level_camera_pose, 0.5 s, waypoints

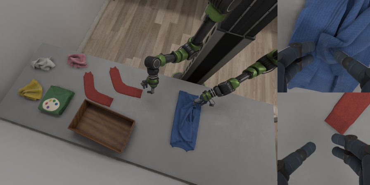R 67 885 345, -24 97 -11, -48 -2 88, 24, tips 0 -21 146, 12 20 146, -12 20 147. L 475 1008 268, -26 93 -25, -95 -29 -11, 29, tips 0 24 145, 12 -22 146, -12 -22 147. Base. Camera 1835, 1 94 34, 100 -1 0
R517721336476597489452498588024t500500500i500500500m500500500 L619752317474593475405471489029t500500500i500500500m500500500 B500500500

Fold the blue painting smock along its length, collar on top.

R517721336476597489452498588025m500501500 L621752318476594477405472489029t500500501i500499500
